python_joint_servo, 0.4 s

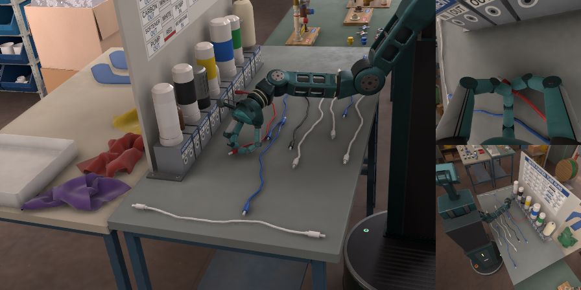R joints 73 26 72 62 -50 115, 374 -519 17, 50 -28 -82, -72 40 -57, 6, tips 0 -4 128, 12 7 136, -14 8 136. Torso joints 661. Base. Camera 1656 18 850, -79 -36 -50, -35 93 -12
arm.servo_j([1.278, 0.454, 1.260, 1.080, -0.865, 2.011])
arm.gripper.move(0.006)
arm.move_thumb(0.000, -0.004, 0.128)
arm.move_index(0.012, 0.007, 0.136)
arm.move_middle(-0.014, 0.008, 0.136)
torso.move(0.661)
base.move(0.000, 0.000, 0.000)

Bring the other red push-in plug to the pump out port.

arm.servo_j([1.279, 0.457, 1.337, 1.024, -0.905, 2.100])
arm.gripper.move(0.000)
arm.move_thumb(0.000, -0.010, 0.135)
arm.move_index(-0.003, 0.001, 0.124)
arm.move_middle(0.001, 0.001, 0.123)
